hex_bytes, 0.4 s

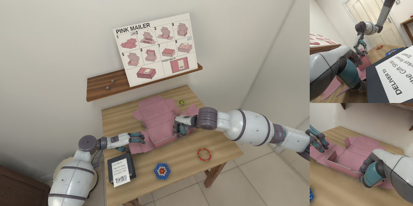R 58 718 434, -25 95 -18, -38 8 92, 0, tips 21 47 151, 29 64 153, 6 66 152. L -181 722 380, 51 84 18, -79 54 -28, 71, tips 21 -12 154, 30 -103 155, 6 -103 154. Base. Camera 1551, -8 71 70, 99 11 0

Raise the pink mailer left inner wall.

7D6808871800800800FFF8018108038008008008008008007B55CC6BD8008008006F47FF7EE7FD800800800800800800800800800
